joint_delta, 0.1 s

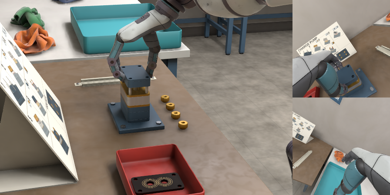R joints 29 106 -4 127 84 -58 42, 546 -429 444, 0 0 -100, 100 0 0, 119, tips 21 -14 152, 30 130 154, 6 130 155. L joints 93 48 -96 112 36 -70 83, 706 160 134, 2 0 -100, -99 -11 -2, 53, tips 21 -21 153, 33 -94 155, 8 -94 154. Torso joints 525. Camera 837 1342 585, -12 -91 -40, -99 13 1

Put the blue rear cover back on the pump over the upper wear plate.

R507500495501501500499500 L500499492499494505507485t505450483i498528493m499526492
